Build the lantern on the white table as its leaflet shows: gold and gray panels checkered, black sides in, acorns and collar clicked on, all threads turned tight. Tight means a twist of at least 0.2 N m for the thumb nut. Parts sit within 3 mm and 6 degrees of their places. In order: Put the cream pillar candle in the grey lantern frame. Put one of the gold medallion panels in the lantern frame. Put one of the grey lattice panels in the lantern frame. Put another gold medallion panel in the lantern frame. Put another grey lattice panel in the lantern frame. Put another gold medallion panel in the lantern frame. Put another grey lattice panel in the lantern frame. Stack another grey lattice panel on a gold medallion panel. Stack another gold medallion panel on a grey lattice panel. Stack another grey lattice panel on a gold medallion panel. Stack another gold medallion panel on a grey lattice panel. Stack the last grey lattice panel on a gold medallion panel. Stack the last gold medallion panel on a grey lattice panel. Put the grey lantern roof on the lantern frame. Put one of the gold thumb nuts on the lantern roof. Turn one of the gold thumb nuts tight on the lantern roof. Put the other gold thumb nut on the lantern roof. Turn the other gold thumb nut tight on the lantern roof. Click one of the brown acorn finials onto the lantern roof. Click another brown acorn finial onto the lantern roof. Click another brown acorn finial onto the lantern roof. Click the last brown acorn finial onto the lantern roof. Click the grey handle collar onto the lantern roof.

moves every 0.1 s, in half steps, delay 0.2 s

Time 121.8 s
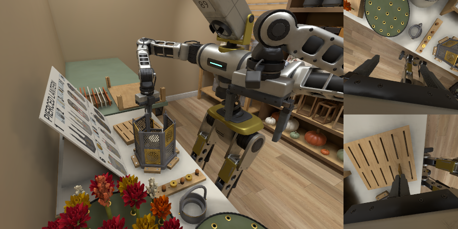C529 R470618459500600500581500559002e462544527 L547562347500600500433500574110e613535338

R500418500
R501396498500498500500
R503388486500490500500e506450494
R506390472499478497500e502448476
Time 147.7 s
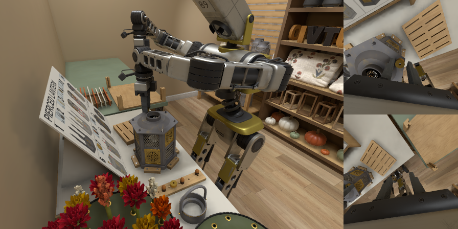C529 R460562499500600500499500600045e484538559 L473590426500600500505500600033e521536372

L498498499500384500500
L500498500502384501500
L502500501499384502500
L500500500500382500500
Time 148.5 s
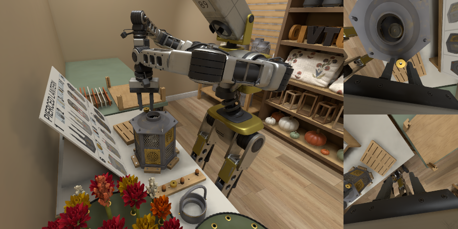C529 R460562499500600500499500600045e484538559 L473590426500600500401500490033e522531373

L500500500500384500500
L500500500502384501500
L498500499500384500500e506476506
L501500498500384500500
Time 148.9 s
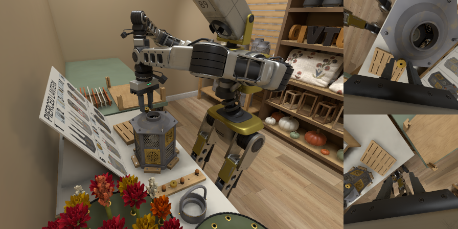C529 R460562499500600500499500600045e484538559 L473590426500600500443500418033e523528374

L500500500500384500500
L500500500500384500500
L500498500500384500500
L500500500499384502500
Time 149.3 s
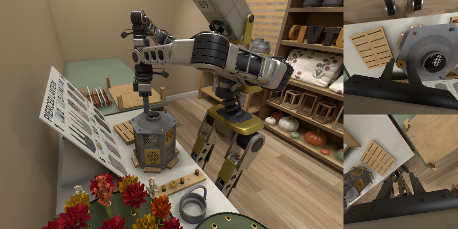C529 R460562499500600500499500600045e484538559 L473590426500600500525500403033e524524375

L500500500500384500500
L500500500500384500500
L500500500500384500500
L500500500500384500500e507470520
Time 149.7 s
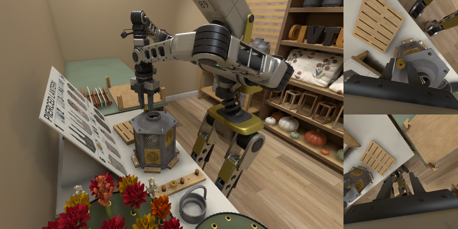C529 R460562499500600500499500600045e484538559 L473590426500600500590500456033e524519377

L500500500500390500500
L500498500500430500500
L500498500500484500481
L500500500500546500500
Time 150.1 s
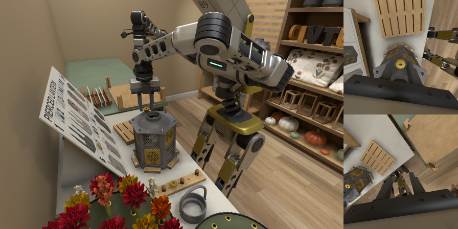C529 R460562499500600500499500600045e484538559 L473590426500600500594500534033e526514381

L500500500500594500500
L501502498500616500500
L501502498500618500500
L498502499498618499500
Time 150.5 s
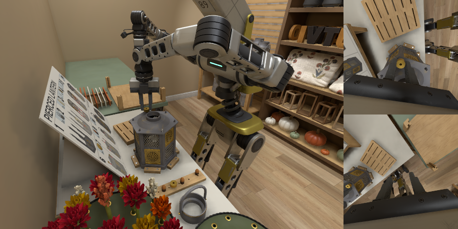C529 R460562499500600499499501600045e484538559 L474590426500600500598500482023e525517379

L498502499498620499500
L498502499500620500500
L498502499501618498500
L498502499501618498500
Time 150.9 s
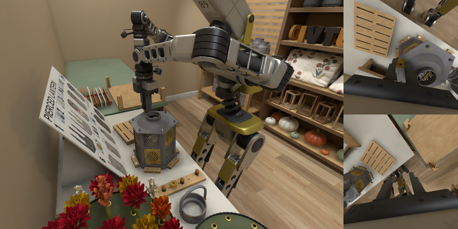C529 R460562499500600499499501600045e484538559 L474590426500600500558500419023e524521376

L497502501500620500500
L497502501502620501500
L497502501502618501500
L499502502500618500500
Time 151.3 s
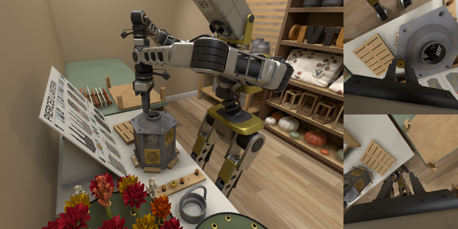C529 R460562499500600500499500600045e484538559 L474590425500600500474500403022e523526374

L499502502500620500500e496512498
L499502502501620498500
L499502502501620498500
L499502502501620498500
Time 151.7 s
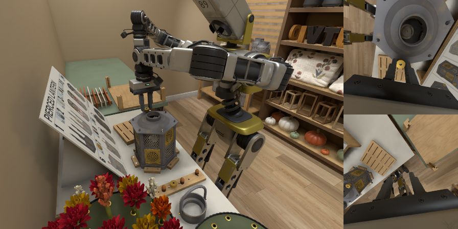C529 R460562499500600500499500600045e484538559 L474590425500600500409500459022e523530373

L501502503501620498500
L501502503501618498500
L501502503501618498500
L501502503501620498500
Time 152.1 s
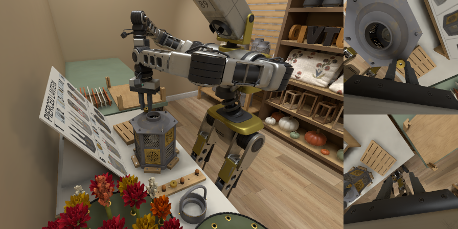C529 R460562499500600500499500600045e484538560 L473590425500600500410500544022e522533372

L501502503501620498500
L501502503501620498500
L502502501501620498500
L502502501500620500500
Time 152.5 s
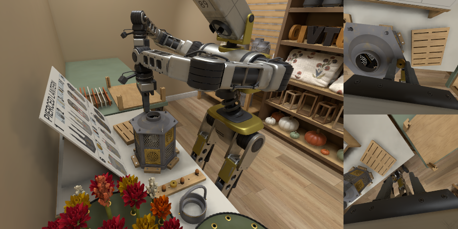C529 R460562499500600500499500600045e484538560 L473590425500600500477500597022e522536372

L502502501500610500500e500502500
L502502501498570499500
L502500501498526499500
hold
